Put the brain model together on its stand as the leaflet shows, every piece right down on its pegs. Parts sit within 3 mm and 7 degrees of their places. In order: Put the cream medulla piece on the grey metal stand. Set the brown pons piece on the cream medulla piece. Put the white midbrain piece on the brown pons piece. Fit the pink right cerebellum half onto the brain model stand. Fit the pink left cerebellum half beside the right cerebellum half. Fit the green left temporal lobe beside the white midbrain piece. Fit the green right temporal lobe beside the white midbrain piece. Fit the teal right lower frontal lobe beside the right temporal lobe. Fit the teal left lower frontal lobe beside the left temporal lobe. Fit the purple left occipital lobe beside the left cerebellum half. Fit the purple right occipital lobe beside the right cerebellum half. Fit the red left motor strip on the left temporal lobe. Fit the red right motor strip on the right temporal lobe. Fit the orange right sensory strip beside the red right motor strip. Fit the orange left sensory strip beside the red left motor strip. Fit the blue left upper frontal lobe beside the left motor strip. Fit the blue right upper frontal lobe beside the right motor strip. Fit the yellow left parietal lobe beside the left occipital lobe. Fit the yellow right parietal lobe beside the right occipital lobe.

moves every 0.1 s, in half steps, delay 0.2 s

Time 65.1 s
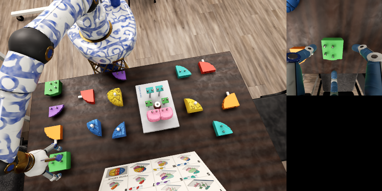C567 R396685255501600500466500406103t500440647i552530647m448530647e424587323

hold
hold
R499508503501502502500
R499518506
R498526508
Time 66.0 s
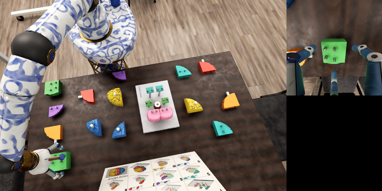C567 R396691256500600500466500406103t500440647i552530647m448530647e424590322

R500518500
R500510500
hold
hold
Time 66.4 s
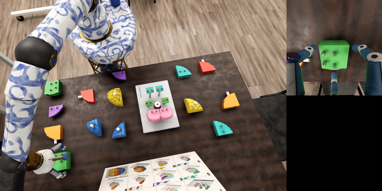C567 R396697256500600500466500406103t500440647i552530647m448530647e424593321

hold
Rt500507500i496498500m504498500
hold
Rt500505500i496498500
Ri496497500m504498500
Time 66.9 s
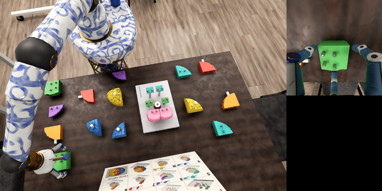C567 R396697256500600500466500406099t500443647i551529647m450529647e424594321

Ri496497500m504498500
Ri496497500m504498500
Rt500502500i496498500m504498500
Ri496498500m504498500
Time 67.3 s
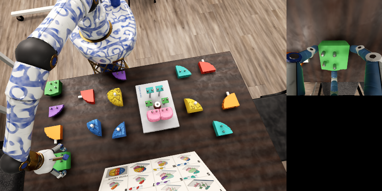C567 R396697256500600500466500406090t500446647i546526647m454527647e424594321

Rt500503500i496498500m504497500
Rt500504500i496498500m504497500
Rt500504500i500501500m504497500
Ri496497499m504498499
Rt500509499i487492498m512493498
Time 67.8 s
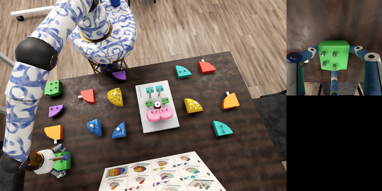C567 R396697256500600500466500406083t500449647i543525647m459524647e424594321

Rt500516497i478487495m520488495
R500492500t500518497i477487495m522487495
R500478500i478487495m521488495
R509466506
R525462517i479486495
R550462532m521489495
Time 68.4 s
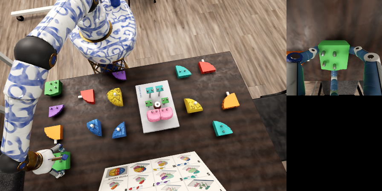C567 R396694256500600500466500406079t500451647i541524646m460523646e425590322

R574464547
R593466558
R601466563
R603468566
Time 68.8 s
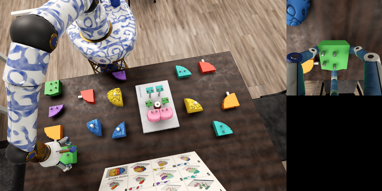C567 R408687264500600499466499406079t500451647i541524646m461523646e431579325

R603468566
R603468566
R605468568
R605472568
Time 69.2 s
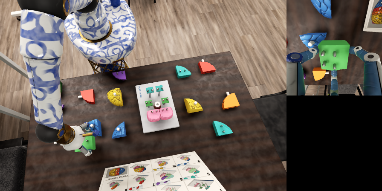C567 R430681277499600499466499406079t500451647i541524646m461523646e444563334

R606472567e560462551
R605474565e558466555
R606474567
R603474566
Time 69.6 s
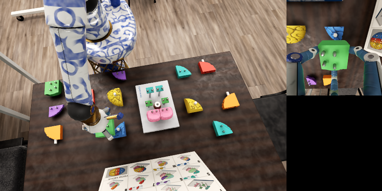C567 R453675291499600499466499406079t500451647i541524646m461523646e457553345

R603472566
R603474566
R602474564
R595476560
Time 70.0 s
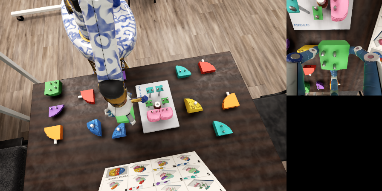C567 R475669305499600499465499406079t500451647i541524646m461523646e467546358

R582478551
R562492540
R545512528
R525524517
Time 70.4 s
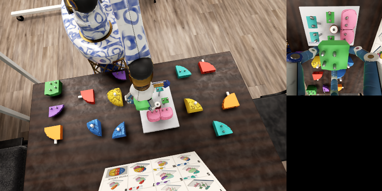C567 R494665316499600499465499406079t500451647i541524646m461523646e474543369

R512524507
R501516502
hold
hold
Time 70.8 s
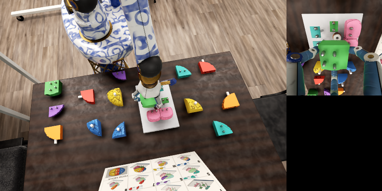C567 R499670320499600500466499406079t500451647i541524646m461523646e478545369

R500498500i479485495
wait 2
R498504497502500499500
R497510495
R498514497
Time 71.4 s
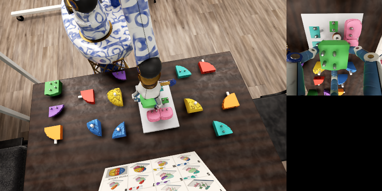C567 R499670319500600500466499406079t500450647i541523646m461523646e478546369

R499514498499500498500
R500516500
R500518500
R500516500
